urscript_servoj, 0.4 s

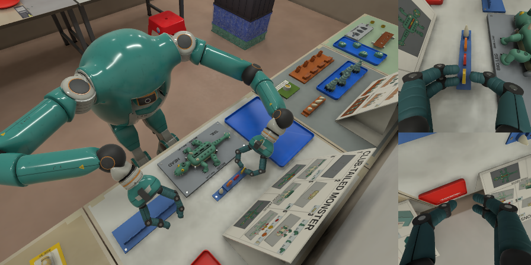R joints 97 91 -55 123 61 -57 -12, 611 -235 132, 74 19 -64, 3 95 31, 29, tips 0 -23 146, 12 23 146, -12 22 146. L joints 89 55 -44 77 -70 70 -147, 621 79 32, 3 -74 -67, -100 -1 -3, 16, tips 0 17 128, 12 -16 130, -12 -16 130. Torso joints 332. Base. Camera 795 -324 777, -44 42 -79, 67 74 3
servoj([1.6858, 1.5804, -0.9613, 2.1459, 1.0678, -1.0011, -0.2025]) # right
rq_move(197) # right
set_thumb([0.000, -0.023, 0.146]) # right
set_index([0.012, 0.023, 0.146]) # right
set_middle([-0.012, 0.022, 0.146]) # right
servoj([1.5604, 0.9606, -0.7612, 1.3515, -1.2160, 1.2228, -2.5666]) # left
rq_move(224) # left
set_thumb([0.000, 0.017, 0.128]) # left
set_index([0.012, -0.016, 0.130]) # left
set_middle([-0.012, -0.016, 0.130]) # left
set_torso([0.332])
set_base([0.000, 0.000, 0.0000])

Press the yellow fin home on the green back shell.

set_thumb([0.000, -0.023, 0.145]) # right
servoj([1.5534, 0.9574, -0.7623, 1.3472, -1.2184, 1.2185, -2.5754]) # left
rq_move(225) # left
set_thumb([0.000, 0.015, 0.130]) # left
set_index([0.012, -0.014, 0.131]) # left
set_middle([-0.012, -0.014, 0.131]) # left
